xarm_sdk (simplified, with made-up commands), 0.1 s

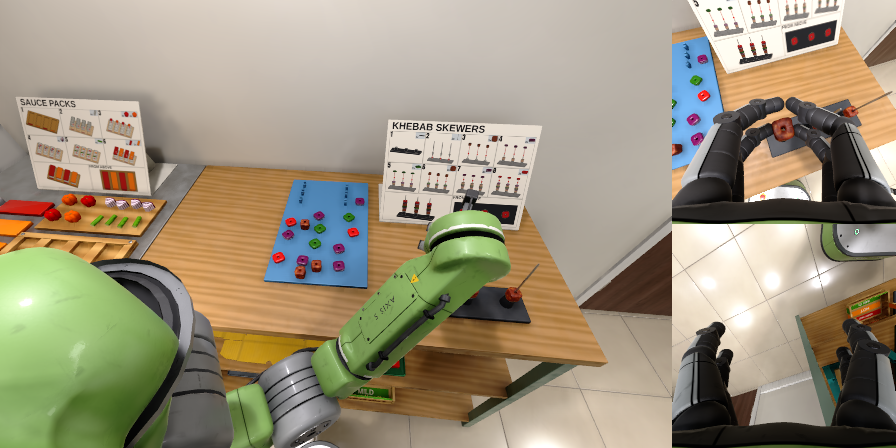R 370 -439 759, 0 0 -100, 0 100 0, 126, tips 18 -74 147, 18 74 147, -18 74 147, -18 -74 147. L 534 16 1070, 70 4 -71, 6 -100 0, 1, tips 18 9 144, 18 -8 143, -18 -19 147, -18 18 147. Base. Head 29 46. Camera 104 37 1507, 61 33 -72, 48 -88 0
right.set_servo_cartesian([369.5, -438.7, 758.7, 179.9, -0.1, 180.0])
right.set_gripper_position(850)
right.move_thumb(18.4, -73.8, 146.7)
right.move_index(18.4, 73.7, 146.7)
right.move_middle(-18.4, 73.7, 146.7)
right.move_ring(-18.4, -73.7, 146.7)
left.set_servo_cartesian([534.3, 16.0, 1069.9, -179.8, -44.6, 3.1])
left.set_gripper_position(4)
left.move_thumb(18.4, 8.8, 144.4)
left.move_index(18.4, -7.8, 143.4)
left.move_middle(-18.4, -18.7, 146.6)
left.move_ring(-18.4, 17.9, 146.8)
base.move(0.0, 0.0, 0.0)
head.move(28.5, 45.9)

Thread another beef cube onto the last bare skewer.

right.set_servo_cartesian([369.0, -438.4, 759.1, 180.0, -0.1, 180.0])
right.move_index(18.4, 73.6, 146.7)
right.move_middle(-18.4, 73.6, 146.7)
left.set_servo_cartesian([537.0, 16.1, 1064.9, -179.9, -44.9, 3.2])
left.set_gripper_position(3)
left.move_thumb(18.4, 9.4, 144.4)
left.move_index(18.4, -8.1, 143.4)
left.move_middle(-18.4, -9.6, 143.8)
left.move_ring(-18.4, 7.7, 143.6)
head.move(28.4, 45.9)
